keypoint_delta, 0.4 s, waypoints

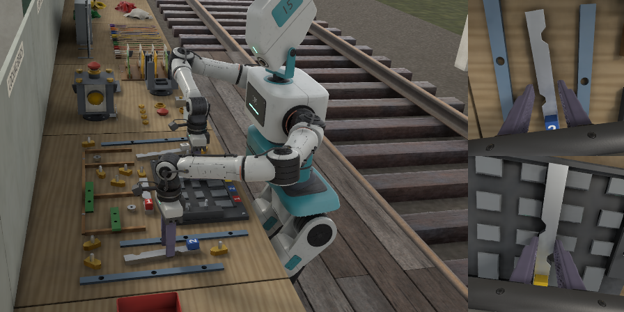R -75 908 1671, 1 100 0, -24 0 97, 28. L -124 921 1249, 1 100 0, -35 0 94, 42. Base. Camera 953, 3 44 90, 100 -7 0

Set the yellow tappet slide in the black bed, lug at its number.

R501507500492500527505500474 L500513501499499499499499499 B500500500
